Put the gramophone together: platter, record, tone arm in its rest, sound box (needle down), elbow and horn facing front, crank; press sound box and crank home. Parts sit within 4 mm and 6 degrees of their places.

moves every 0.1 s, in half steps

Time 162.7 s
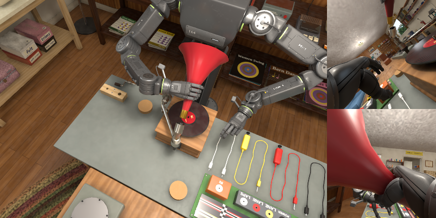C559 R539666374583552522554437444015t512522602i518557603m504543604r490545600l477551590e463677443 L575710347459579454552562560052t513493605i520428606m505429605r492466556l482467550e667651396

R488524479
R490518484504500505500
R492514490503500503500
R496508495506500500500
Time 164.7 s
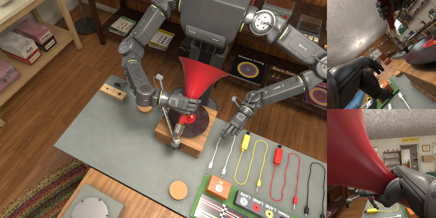C559 R537670364581549531556452432015t512522602i518557604m503543604r490545600l477552591e467671435 L575710347459579454552562560052t513493605i520428606m505429605r492466556l482467550e667651396

R503510509492502507500
hold
hold
hold
hold
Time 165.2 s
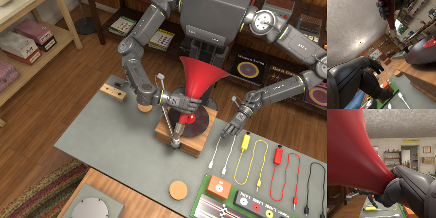C559 R537671365580552529556451434015t512522602i518557604m503543604r490545600l477552591e467672436 L575710347459579454552562560052t513493605i520428606m505429605r492466556l482467550e667651396

R500500500502504499500
R502500499502506499500i500488497m501493496l500497500
hold
hold
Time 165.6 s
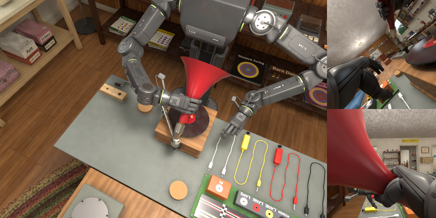C559 R538671364581552528555451433014t513522602i518556603m502542603r490545600l477552591e467672436 L575710347459579454552562559052t513493605i520428606m505429605r492466556l482467550e667651396

hold
R498500501m502495498l500496499
hold
hold
R499500503t500515497i500495500m500497499l500499500
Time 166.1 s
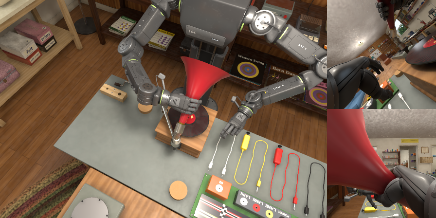C559 R538671364581552528555451432015t513522602i518556603m504542604r490545600l477551590e467672436 L575710347459579454552562559052t513493605i520428606m505429605r492466556l482467550e667651396

Rt499500500i499500500m499499500l500501500
Rt499500500i500501500m499500500r500501500l499502500
Rt500501499i500501499m500501499r500502500l499502500
Rt500501499i500502500m499502499r500503500l499502500
Rt500500499i500503500m499503499r500504500l500503500
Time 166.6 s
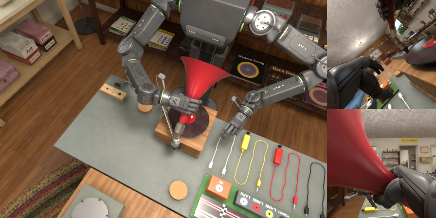C559 R538671364581552527555451432021t513518602i518558603m503544603r490547600l477554591e466672436 L575710347459579454552562559052t513493605i520428606m505429605r492466556l482467550e667651396

Rt499493501i500511502m499515501r500514501l499511501
Rt499484502i500517502m500523502r500520502l498521501
Rt500477502i500518502m501525503r500524502l500519500
Rt500483501i500514501m501524501r500518501l500516497
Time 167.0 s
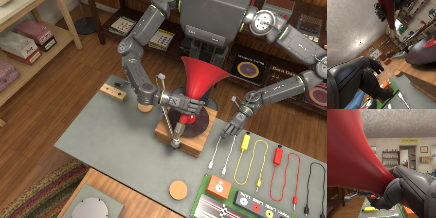C559 R538671364581552528555451432054t512503604i518575605m503565605r490567602l475573592e466672436 L575710347459579454552562560052t513493605i520428606m505429605r492466556l482467550e667651396

Rt500494500i500509500r500514500l502508497
Rt500501500i500503499l501505498
R491494499i499499500
R475484494t500501500i500498500
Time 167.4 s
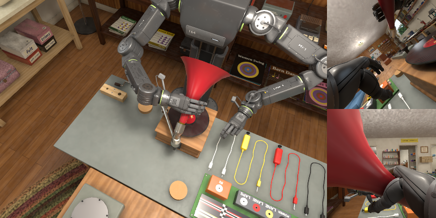C559 R537671364581552528555451432072t512497604i518582605m503580605r490580602l477581589e466672436 L575710347459579454552562560052t513493605i520428606m505429605r492466556l482467550e667651396

R460472489i500498500
R448466487e488470491
R444462486
R441462485
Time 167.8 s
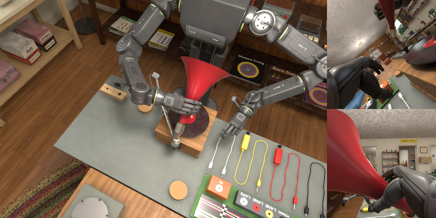C559 R532668362581552528555451432070t512498604i518580605m503580605r490581602l477581589e465668435 L575710347459579454552562559052t513493605i520428606m505429605r492466556l482467550e667651396

R441462485
R443464484
R455468488
R470480494
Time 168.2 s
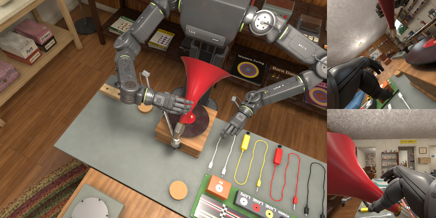C559 R522662359581552528555451432070t512498604i518580605m503580605r490581602l477581589e464664433 L575710347459579454552562560052t513493605i520428606m505429605r492466556l482467550e667651396

hold
R494496502
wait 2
Ri500501500
Rt500498500i500503500m500502500r500494500l500498501
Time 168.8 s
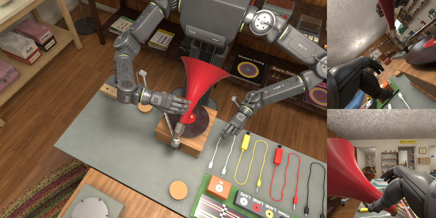C559 R520660358581552528555451432070t512498604i518580605m503580605r490581602l477581589e464663433 L575710347459579454552562560052t513493605i520428606m505429605r492466556l482467550e667651396

Rt500495500i501506500m501505500r500472493l501487503
Rt500493499i502507499m502507500r501456474l505461495
Rt500494499i502505499m502507500r502462459l506453473
Rr501481463l504468459
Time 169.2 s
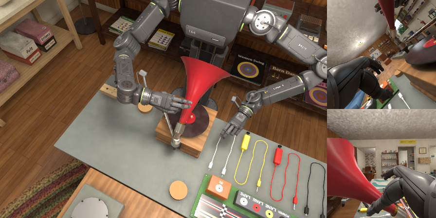C559 R520660358581552528555451432081t512491604i519587605m505587605r491538578l481543584e464663433 L575710347459579454552562560052t513493605i520428606m505429605r492466556l482467550e667651396

Rr500496478l501489469
Rr500500492l500500486
Rl500501496
Rl500501498
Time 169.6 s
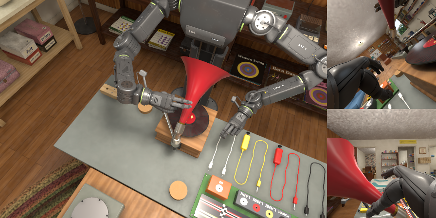C559 R520660358581552528555451432081t512490603i520589605m505589605r491534556l482532552e464663433 L575710347459579454552562560052t513493605i520428606m505429605r492466556l482467550e667651396

Ri499501500r500500503l500501500
Rm499500500r500500519l501498511
Ri498500500m498500500r499521541l499509531
Rr498551541l495536538
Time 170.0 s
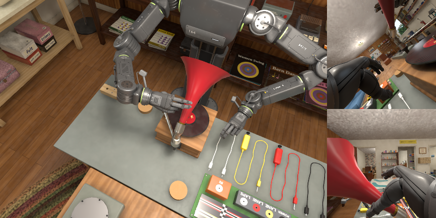C559 R520660358581552528555451432081t512489603i519589604m504589605r491541588l482534574e464663433 L575710347459579454552562560052t513493605i520428606m505429605r492466556l482467550e667651396

Ri499500500r499552526l493554522
Rr500533506l493545504
Rr500514499l499521496
Rr500507499l501507497
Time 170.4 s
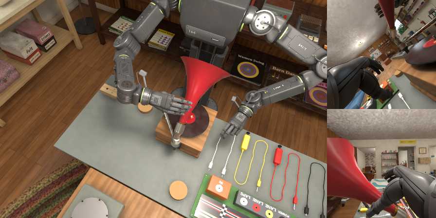C559 R520660358581552528555451432081t512490603i518589604m503589605r490585603l475584588e464663433 L575710347459579454552562560052t513493605i520428606m505429605r492466556l482467550e667651396

R507504508497502497500t500504501i500495501m500495500r500498499l502500500
R520512514495506491500r500497499l501496502
R533522520492510488500t500505501i500495501m500495500
R541528526490510484500t500506500i500496500m500495500r500497500
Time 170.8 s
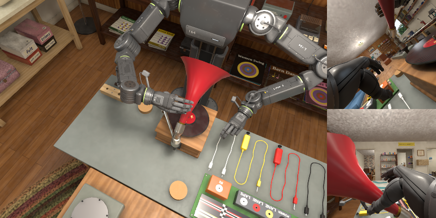C559 R524662359584549524550447432077t512494604i518583605m503584605r490584602l477582589e464666435 L575710347459579454552562560052t513493605i520428606m505429605r492466556l482467550e667651396

R545530524491508486500t500506501m500499500
R546530522495506491500t501519501i500491501m500496500
R546526515t500504500i500499500m500499500e508524510
R545524514t500497499i500501500
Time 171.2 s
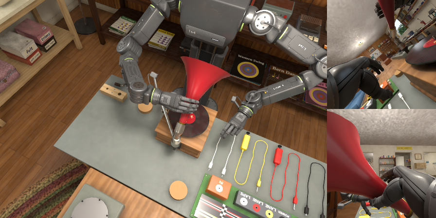C559 R531667362587546520546443432061t513506605i518578606m504581605r490582602l477581589e465673439 L575710347459579454552562560052t513493605i520428606m505429605r492466556l482467550e667651396

R543522512
R541522513
R534516511
R522510509
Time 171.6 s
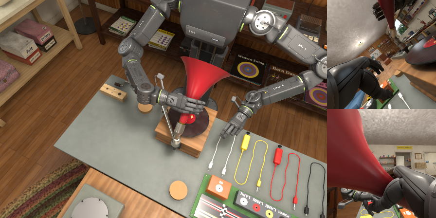C559 R537670364587546519546443431069t512499604i518580606m504581605r490582602l477581589e466676439 L575710347459579454552562560052t513493605i520428606m505429605r492466556l482467550e667651396

hold
hold
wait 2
Rt500506500i500496500m500495500r500495500l500496502
hold
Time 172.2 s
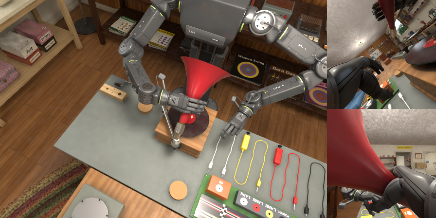C559 R538671364587546520546443431065t513501604i518578606m504579605r490579602l477579590e466676439 L575710347459579454552562560052t513493605i520428606m505429605r492466556l482467550e667651396

Rt500506500m500495500r500495500l500496502
Rt500506500i500496500m500495500r500495500l500496501
Rt500506500m500495500r500495500l500495501
Rt500505500i500496500m500495500r500495500l500495500
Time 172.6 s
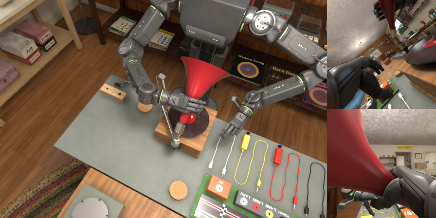C559 R538671364587546520546443431054t513507604i518574606m504573605r490574602l477573592e466676439 L575710347459579454552562560052t513493605i520428606m505429605r492466556l482467550e667651396

Rt500505500i500497500m500495500r500495500l500501500
Rt500505500i500496500m500495500r500495500l500505499
Ri500496500m500495500r500495500
Rt500504500i500496500m500495500r500495500
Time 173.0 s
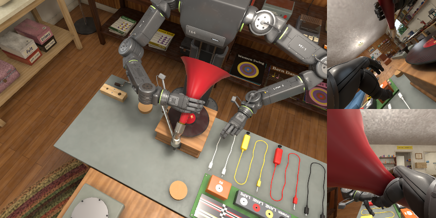C559 R538671364587546520546443432042t513513604i518569606m504567605r490567602l478574592e466676439 L575710347459579454552562560052t513493605i520428606m505429605r492466556l482467550e667651396

Rt500499500i500496500m500495500r500495500
Ri500495500m500495500r500495500
Ri500495500m500495500r500495500
Ri500494500m500495500r500495500
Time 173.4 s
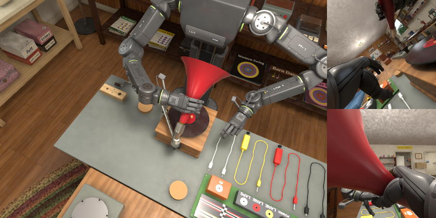C559 R538671364587546520546443431038t512512604i518564606m504560605r490561602l478574592e466676439 L575710347459579454552562560052t513493605i520428606m505429605r492466556l482467550e667651396

Ri500494500m500495500r499495500
Ri500494500m500495500r499495500
Ri500499500m500495500r500495500
Rm500495500r500495500
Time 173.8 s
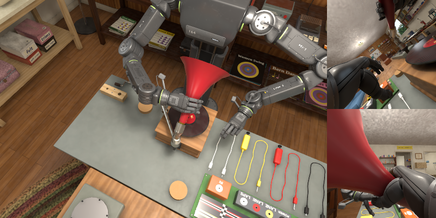C559 R538671364587546520546443431033t512511604i518560606m504554605r489555602l477574592e466676439 L575710347459579454552562560052t513493605i520428606m505429605r492466556l482467550e667651396

Rm500495500r500495500
Rm500495500r500495500
Rm500494500r500494500
Rm500494500r500494500
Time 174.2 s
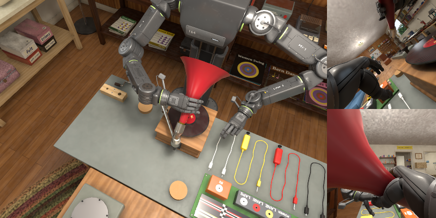C559 R538671364587546520546443431030t513511604i518561606m504548606r490549602l477574592e466676439 L575710347459579454552562560052t513493605i520428606m505429605r492466556l482467550e667651396

Rm500494499r500494500
Rt500503500i500498499m500499499r500499500
Rt501516498i500491498m500498498l500501500
Rt502528493i499485496m500496497
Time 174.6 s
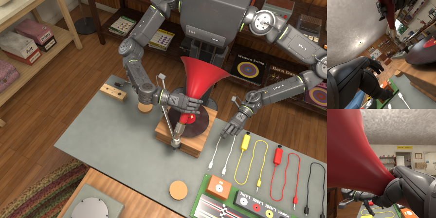C559 R538671364587546520546443431022t513516604i518558605m504544604r490546603l477574592e466676439 L575710347459579454552562560052t513493605i520428606m505429605r492466556l482467550e667651396

Rt503534488i499482494m500493496l500499500
Rt503530490i499482495m500493497
R498496501501500497500t503526492i500482495m501493497r500498499
R496492495507500495500i500484496r500497498l500499500
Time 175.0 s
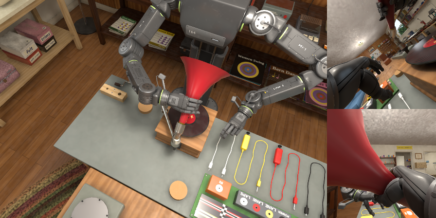C559 R538671364587545520545443431014t513522602i517556604m504542603r489546602l477573592e467676439 L575710347459579454552562560052t513493605i520428606m505429605r492466556l482467550e667651396

R495490491509500495500t503525492i500483495
R494490489509500497500t502527490i499482494m500493496
R494496489508500497500r501498499l500499500
R495502491i499483495r501498499
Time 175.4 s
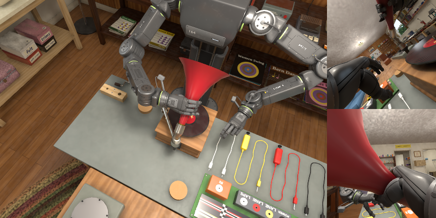C559 R537670362588542522544446428013t513523602i517554603m505542602r490544601l476572592e467676438 L575710347459579454552562559052t513493605i520428606m505429605r492466556l482467550e667651396

R495504493
hold
hold
hold
hold
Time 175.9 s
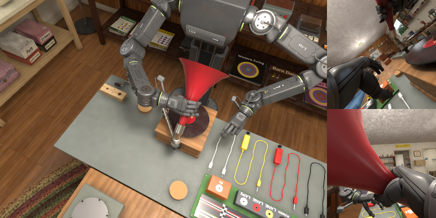C559 R537670361588542522544446428012t514523602i518554603m505541602r490544600l477571592e468676437 L575710347459579454552562559052t513493605i520428606m505429605r492466556l482467550e667651396

R499504503496502501500
R501508504494502502500
R505510507491504505500
R506510506491504505500
